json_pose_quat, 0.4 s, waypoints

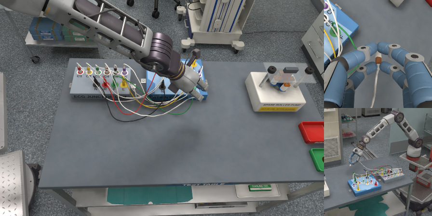R 1026 -198 169, 61 -7 -79, 31 -89 33, 0, tips 18 -7 146, 18 6 146, -18 10 146, -18 -9 146. Base. Camera 705 -570 767, 25 49 -84, 93 -35 8
{"arm": {"position": [1.026, -0.198, 0.169], "rotation": [0.109, 0.922, 0.207, 0.308], "gripper": 0.000, "thumb": [0.018, -0.007, 0.146], "index": [0.018, 0.006, 0.146], "middle": [-0.018, 0.010, 0.146], "ring": [-0.018, -0.009, 0.146]}, "base": [0.000, 0.000, 0.000]}

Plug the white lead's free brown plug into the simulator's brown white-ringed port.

{"arm": {"position": [1.038, -0.150, 0.180], "rotation": [0.103, 0.881, 0.410, 0.212], "thumb": [0.018, -0.005, 0.145], "index": [0.018, 0.002, 0.145], "middle": [-0.018, 0.005, 0.144], "ring": [-0.018, -0.005, 0.145]}}
